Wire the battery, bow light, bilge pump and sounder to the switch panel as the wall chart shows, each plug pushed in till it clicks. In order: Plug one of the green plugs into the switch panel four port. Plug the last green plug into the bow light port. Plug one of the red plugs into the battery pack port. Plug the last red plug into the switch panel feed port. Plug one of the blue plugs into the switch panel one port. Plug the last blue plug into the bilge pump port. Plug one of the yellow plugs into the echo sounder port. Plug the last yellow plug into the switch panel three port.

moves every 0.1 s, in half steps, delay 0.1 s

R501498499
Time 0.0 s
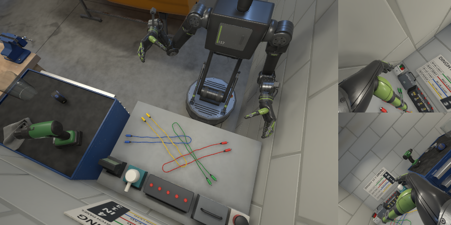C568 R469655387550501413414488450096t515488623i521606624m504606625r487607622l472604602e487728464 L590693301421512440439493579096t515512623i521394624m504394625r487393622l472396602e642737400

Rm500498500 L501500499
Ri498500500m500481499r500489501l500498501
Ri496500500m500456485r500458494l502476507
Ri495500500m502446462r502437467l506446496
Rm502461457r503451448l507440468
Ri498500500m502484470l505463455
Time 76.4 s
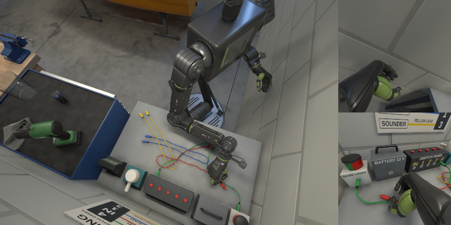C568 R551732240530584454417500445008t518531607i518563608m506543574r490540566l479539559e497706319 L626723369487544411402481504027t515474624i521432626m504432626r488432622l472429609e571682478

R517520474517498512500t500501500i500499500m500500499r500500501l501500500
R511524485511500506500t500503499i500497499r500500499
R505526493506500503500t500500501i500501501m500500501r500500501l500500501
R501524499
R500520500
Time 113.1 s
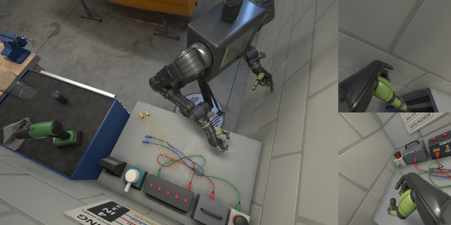C568 R563708288593534484480508402015t517525607i517568607m506544574r490540566l479539559e469698373 L626723369487544411402481504071t515512623i515395624m506457574r490460566l479461560e571683478

R515488522492492494500
hold
hold
hold
hold
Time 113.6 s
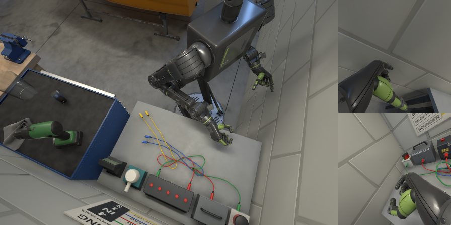C568 R566705294595528487486502401015t517525607i517568607m506544574r490540566l479539559e469697376 L626723369487544411402481504071t515512623i515395624m506457574r490460566l479461560e571683478

R501500499
R501502499
hold
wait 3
B500500498
B500500494
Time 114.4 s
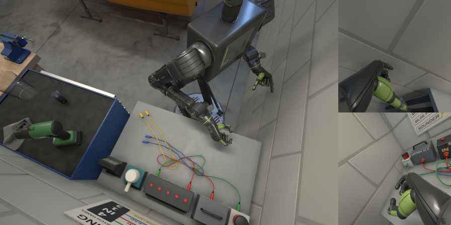C568 R566705294595528487486502401015t517525607i517568607m506544574r490540566l479539559e469697376 L626723369487544411402481504071t515512623i515395624m506457574r490460566l479461560e571683478

B499499489
B499499483
B499499478
B499499473
B498498468
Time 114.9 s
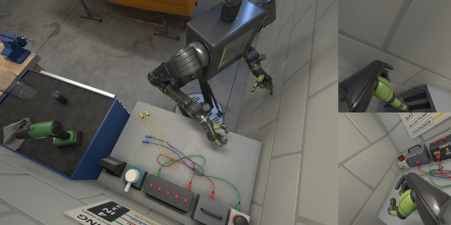C568 R559705293594528482480502402015t517525607i517568607m506544574r490540566l479539559e467697380 L624723364482544412402481510071t515512623i515395624m506457574r490460566l479461560e575683477

B498498463
B498498458
B498498454
B497497450
B497497446
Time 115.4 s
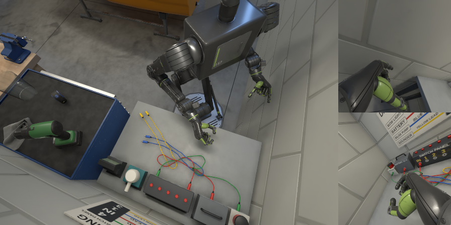C568 R542705292590528467465502406015t517525607i517568607m506544574r490540566l479539559e465697392 L617723353468544416405481526071t515512623i515395624m506457574r490460566l479461560e586683472

B497497442
B497497438
B496497435
B496496431
B496496429
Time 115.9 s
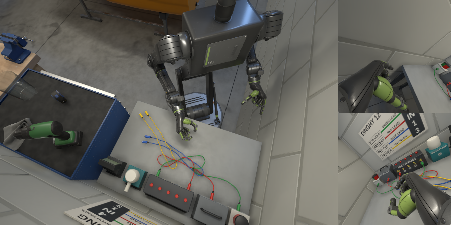C568 R516705297580528447444502417015t517525607i517568607m506544574r490540566l479539559e464697411 L603723338449544426414481547071t515512623i515395624m506457574r490460566l479461560e600683461

B496496425
B496496424
B496496422
B496496419
B496496419
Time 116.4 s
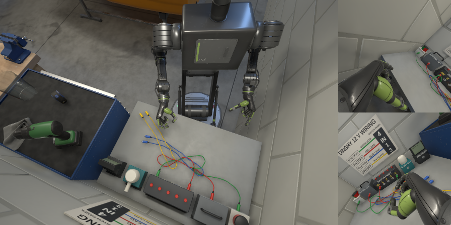C568 R486705310561528426422502437015t517525607i517568607m506544574r490540566l479539559e470697434 L581723324430544444432481570071t515512623i515395624m506457574r490460566l479461560e615683443

B495496417
B495496416
B495496416
B496496416
B496496415
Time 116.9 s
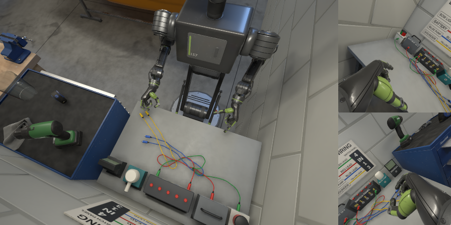C568 R459705335534528410406502465015t517525607i517568607m506544574r490540566l479539559e483697457 L554723317416544469458481589071t515512623i515395624m506457574r490460566l479461560e624683419

B495496417
B495496417
B496496418
B496496418
B496496421
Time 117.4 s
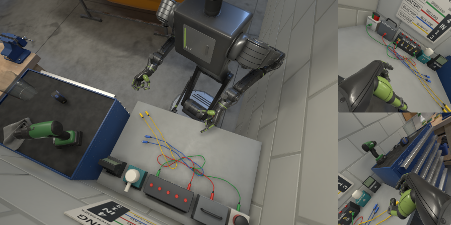C568 R442705366504528404400502497015t517525607i517568607m506544574r490540566l479539559e504697474 L526723319410544498488481597071t515512623i515395624m506457574r490460566l479461560e625683394

B496496423
B496496426
B496496429
B496496432
B496497434
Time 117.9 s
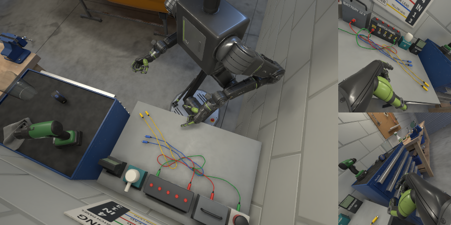C568 R436705398476528407403502526015t517525607i517568607m506544574r490540566l479539559e526697484 L503723329414544523516481597071t515512623i515395624m506457574r490460566l479461560e619683372

B497497437
B497497442
B497497446
B497497449
B498498454
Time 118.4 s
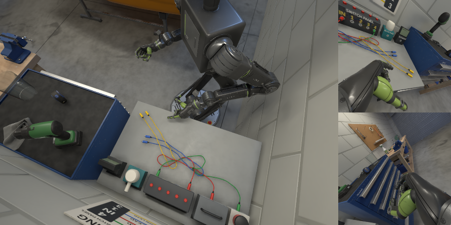C568 R437705423455528415412502547015t517525607i517568607m506544574r490540566l479539559e546697486 L487723341421544543538481590071t515512623i515395624m506457574r490460566l479461560e609683355

B498498458
B498498464
B498498468
B499499473
B499499478
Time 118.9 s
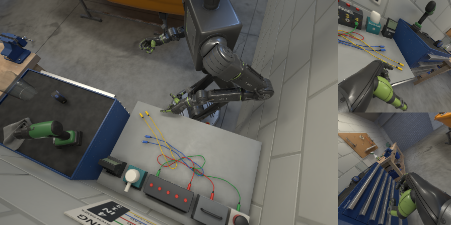C568 R441705439443528423420502560015t517525607i517568607m506544574r490540566l479539559e559697485 L479723350428544554551481584071t515512623i515395624m506457574r490460566l479461560e601683346

B499499483
B499499488
B500500493
hold
hold
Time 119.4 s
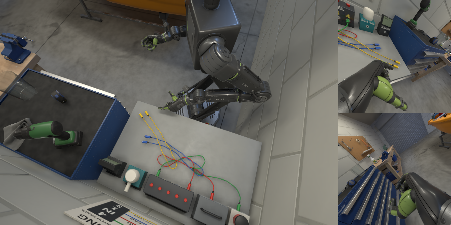C568 R443705444440528425423502563015t517525607i517568607m506544574r490540566l479539559e564697484 L476723354431544557555481581071t515512623i515395624m506457574r490460566l479461560e597683343

hold
hold
L494500481497490497500t500496501i500503501
L487500460496478493500t500485501i499518498
L484502450493472490500t500485500i500517497
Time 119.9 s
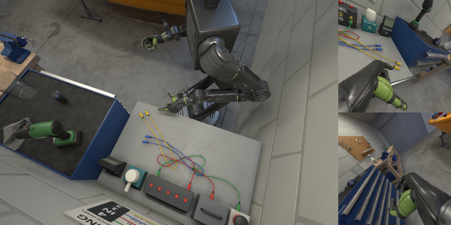C568 R443705444440528425423502563015t517525607i517568607m506544574r490540566l479539559e564697484 L475723350429546553550481584067t515509624i515397624m506457574r490460566l479461560e597683345

L482504446492470488500t500488496i500514491e477530546
L481504444492468488500t500491491i501512485e471532524
L481504444492468488500t501489484i501511488e466534510
L481504444491468487500t501490486i502510493e460536498
L482506446492470486500t501489491i501509498e457538486
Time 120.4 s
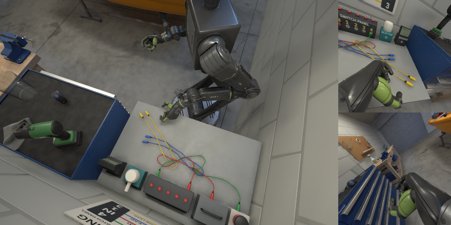C568 R443705444440528425423502563015t517525607i517568607m506544574r490540566l479539559e564697484 L470724334423557527522484596031t516487612i516424609m506457574r490460566l479461560e590692353

L481506447492470486500t501490497i501506499e451540477
L479506448492470486500t500498499e445538469
L479506448492470486500t500495498i501508497m500500498r500499498l500500498e439536461
L479510448491470484500t500499500i500501500m501500500r500499500l500500499e435532456
L479510448491470484500t501497501m500500501r500500501e431532463
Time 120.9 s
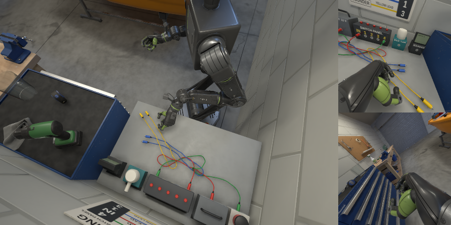C568 R443705444440528425423502563015t517525607i517568607m506544574r490540566l479539559e564697484 L465727319427569501492490599015t517476605i518435606m506457573r490460565l479461559e576702346

L479508451491472484500t500496500i500502500m500499500r500501500e431530482
L482508457494476484500t500499500i500499501m500500501r500500501l501500501e436522483
L486508467495482488500e449512477
L491504481496490493500m500500501e471506480
hold
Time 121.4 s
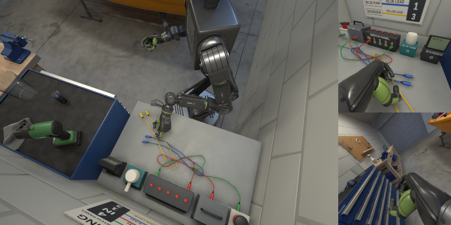C568 R443706444440528425423502563015t517525607i517568607m506544574r490540566l479539559e564697484 L461729306439576480469500595014t517474606i517433608m506457575r490460566l479461560e559708339

hold
hold
hold
hold
L487508495503500492500
L475516491506500483500
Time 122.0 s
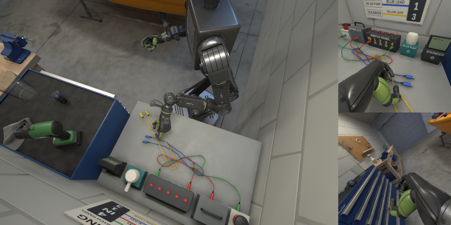C568 R443705444440528425423502563015t517525607i517568607m506544574r490540566l479539559e564697484 L461730306440578480469500595015t517474606i517433608m506456575r490459566l479461560e558709338

L462524486509500475500
L455532481510500469500
L458536484510500472500
L468538489508500479500e445500488
L480538494503500489500
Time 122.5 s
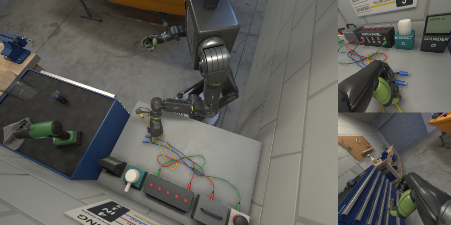C568 R443706444440529425423502563015t517525607i517568607m506544574r490540566l479539559e564697484 L452738302460591487469499595015t517474606i517433608m506456575r490459566l479461560e540711336

L490532495
L497518500
hold
hold
L500506500501500499500i499499500
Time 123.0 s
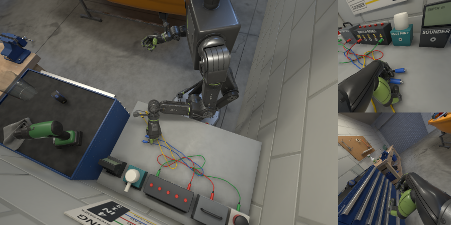C568 R443705444440528425423502563015t517525607i517568607m506544574r490540566l479539559e564697484 L450743301462592487469500595014t517474606i518433608m506456575r490459567l479461560e536711335

Lt499501501r500500499
Lt499501502
hold
hold
hold
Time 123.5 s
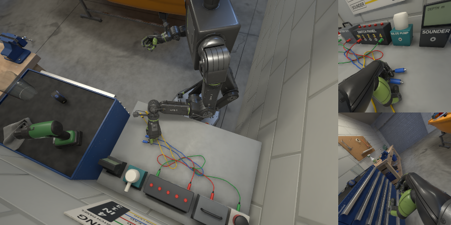C568 R443705444440528425423502563015t517525607i517568607m506544574r490540566l479539559e564697484 L450743301463592488469500595014t517473606i517432607m506456575r490459566l479461560e536711335

Lt500496501i500504501
hold
Lt500496500i500505500
L500506500t500497500i501505500
Li501505500
